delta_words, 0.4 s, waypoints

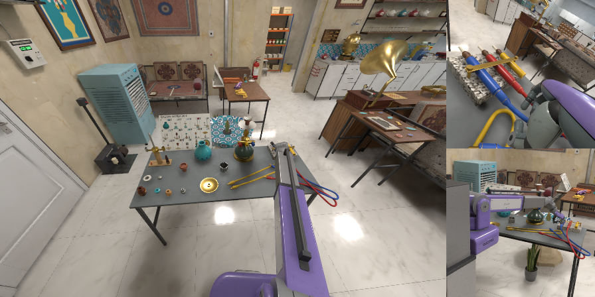R 432 776 770, -7 99 14, 90 1 43, 6, tips 18 30 104, 18 66 105, 6 36 87, -9 31 78, -18 32 70. Base. Camera 858, 0 65 76, 100 0 0

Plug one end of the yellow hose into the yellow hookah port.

R left 102 down 2 near 41 tipaway 1 ccw 27 tipleft 1 open 1t500500500i499500500m500500500r500500500l501501500 B500500500
